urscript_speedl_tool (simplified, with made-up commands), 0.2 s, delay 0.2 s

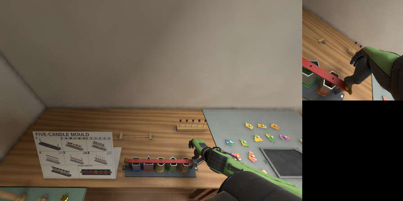R 236 689 305, -5 100 8, -2 -8 100, 47, tips 20 13 125, 24 74 125, 6 74 126, -10 40 66. Base. Camera 1613, 0 69 72, 100 0 0

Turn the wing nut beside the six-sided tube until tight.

speedl(in_tool([-0.039, -0.046, 0.003, 0.12, -0.18, -0.12]), a=5)
rq_move(161)
set_thumb([-0.014, 0.003, -0.002])
set_index([0.000, 0.000, 0.000])
set_middle([0.000, 0.000, 0.000])
set_ring([0.000, 0.000, 0.000])
set_base([0.000, 0.000, 0.00])
